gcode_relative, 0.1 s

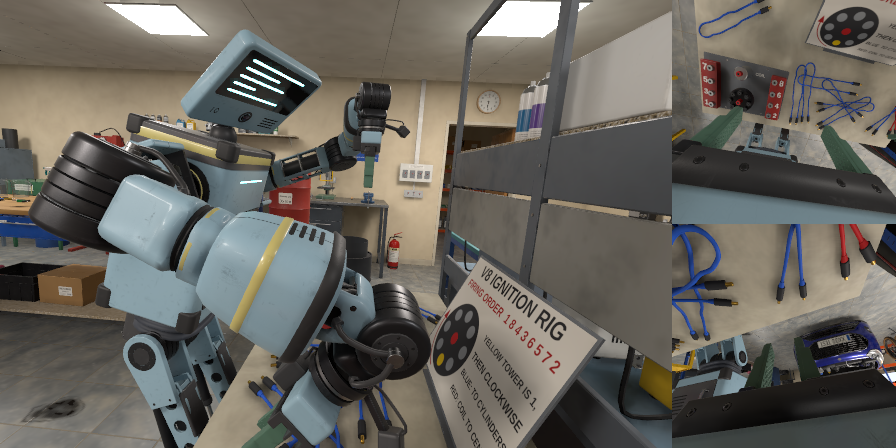R 320 -527 145, -64 11 -76, -16 -99 0, 29. L 432 -1 430, 0 0 -100, 0 -100 0, 110. Base. Camera 417 -860 455, -7 98 -16, 100 8 5

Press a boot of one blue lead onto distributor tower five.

T1 G91 G1 X-7.0 Y-12.5 Z-16.2 A0.0 B1.2 C1.0 S22.9
